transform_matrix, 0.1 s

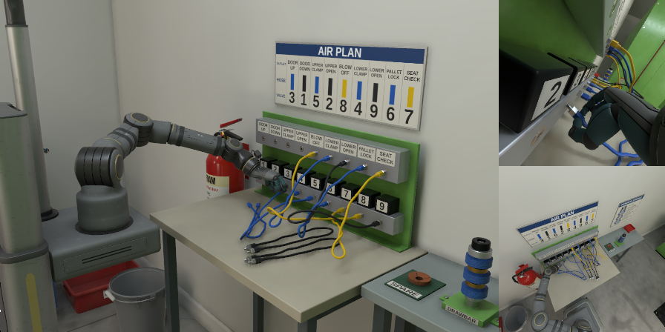R 615 -80 903, 40 -27 -88, 1 -96 30, 2, tips 17 29 90, 15 49 91, 5 38 52. Base. Camera -356 -1190 1426, 58 77 -28, 80 -60 0
matrix: 0.918 0.014 0.397 0.615 0.130 -0.955 -0.266 -0.080 0.375 0.296 -0.879 0.903; gripper: 0.002; thumb: 0.017 0.029 0.090; index: 0.015 0.049 0.091; middle: 0.005 0.038 0.052
base: 0.000 0.000 0.000

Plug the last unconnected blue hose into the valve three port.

matrix: 0.917 0.015 0.398 0.617 0.131 -0.955 -0.266 -0.079 0.376 0.296 -0.878 0.903; gripper: 0.000; thumb: 0.018 0.042 0.083; index: 0.018 0.038 0.084
